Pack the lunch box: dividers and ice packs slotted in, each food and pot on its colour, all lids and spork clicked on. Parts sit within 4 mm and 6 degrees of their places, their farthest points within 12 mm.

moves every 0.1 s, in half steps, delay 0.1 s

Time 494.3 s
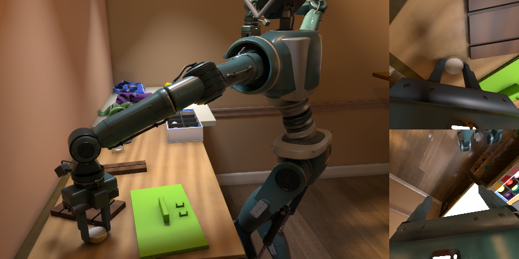C519 R564548657499600500443499418110e639499665 L442620412500600499569500573043e504540445

L500500500500500500490
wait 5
L500488500
L500470500
L500444500e525496489
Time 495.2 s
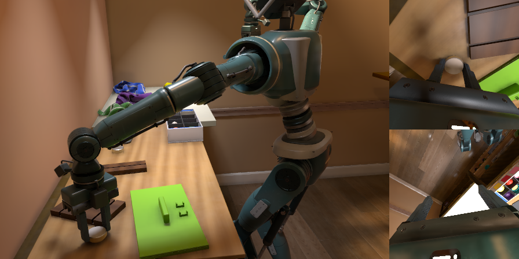C519 R564548657499600500443499418110e639499665 L441618412501600499569500573043e505540445

L502422501
L503414511
L508422526
L516450553
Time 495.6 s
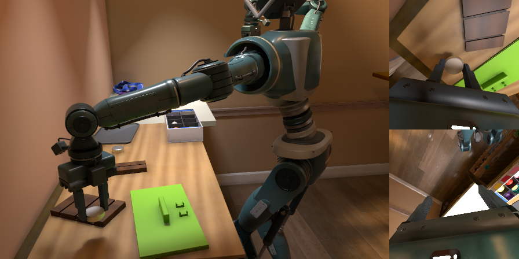C519 R564548657499600500443499418110e639499665 L442602414500600499569500573043e512537442

L523476580500500500500
L528494599
L529500606e545492489
L530502609e534496492
